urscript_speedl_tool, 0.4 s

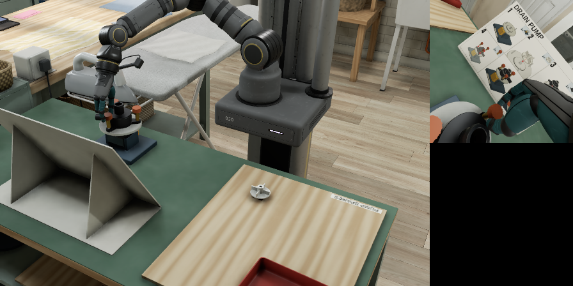R -295 675 1212, 0 100 1, -30 1 -95, 17, tips 14 19 104, 13 60 106, 5 37 57. Base. Camera 811, 0 53 85, 100 -1 0

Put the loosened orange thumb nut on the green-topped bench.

speedl(in_tool([0.001, -0.002, 0.004, 0.01, 0.00, 1.84]), a=5)
rq_move(201)
set_thumb([0.000, 0.000, 0.000])
set_index([0.000, 0.000, 0.000])
set_middle([0.000, -0.001, 0.007])
set_base([0.000, 0.000, 0.000])
